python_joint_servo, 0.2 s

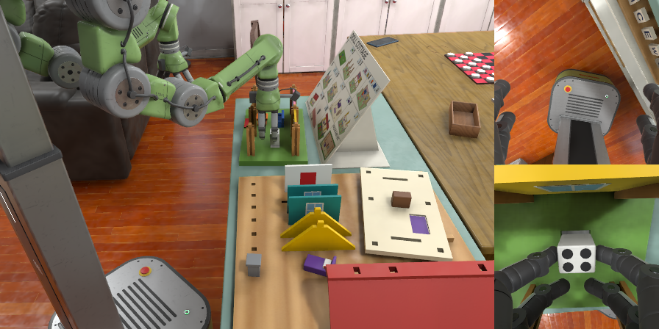R joints -3 -9 56 55 134 128 -84, 507 -178 59, 0 -1 -100, -76 -65 0, 30, tips 19 -22 147, 18 24 147, -18 15 145, -18 -15 145. L joints -13 -38 78 73 121 147 -126, 400 124 127, 0 0 -100, 17 -98 0, 126, tips 18 74 147, 18 -74 147, -18 -74 147, -18 74 147. Torso joints 701. Base. Camera -266 -899 679, 56 60 -57, 71 -70 -4
right.servo_j([-0.051, -0.162, 0.977, 0.968, 2.338, 2.232, -1.458])
right.gripper.move(0.030)
right.move_thumb(0.019, -0.022, 0.147)
right.move_index(0.018, 0.024, 0.147)
right.move_middle(-0.018, 0.015, 0.145)
right.move_ring(-0.018, -0.015, 0.145)
left.servo_j([-0.224, -0.665, 1.355, 1.269, 2.112, 2.562, -2.205])
left.gripper.move(0.126)
left.move_thumb(0.018, 0.074, 0.147)
left.move_index(0.018, -0.074, 0.147)
left.move_middle(-0.018, -0.074, 0.147)
left.move_ring(-0.018, 0.074, 0.147)
torso.move(0.701)
base.move(0.000, 0.000, 0.000)

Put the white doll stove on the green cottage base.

right.servo_j([-0.049, -0.161, 0.977, 0.965, 2.340, 2.229, -1.467])
right.gripper.move(0.015)
right.move_thumb(0.019, -0.019, 0.146)
right.move_index(0.018, 0.020, 0.146)
right.move_middle(-0.018, 0.019, 0.145)
right.move_ring(-0.018, -0.020, 0.146)
